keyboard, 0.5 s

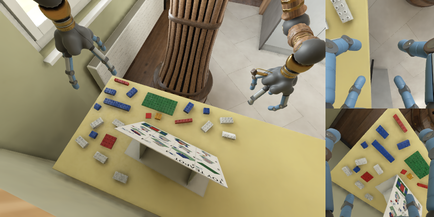R -309 496 460, 0 100 0, 95 0 -32, 195, tips 0 -110 179, 109 0 179, 0 109 179, -109 0 179. L 482 649 395, 1 100 0, -45 0 90, 106, tips 0 63 179, 63 0 179, 0 -63 179, -63 0 179. Base. Camera 1493, 0 89 46, 100 0 0

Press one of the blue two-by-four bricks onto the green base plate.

B 111 35 -0.9
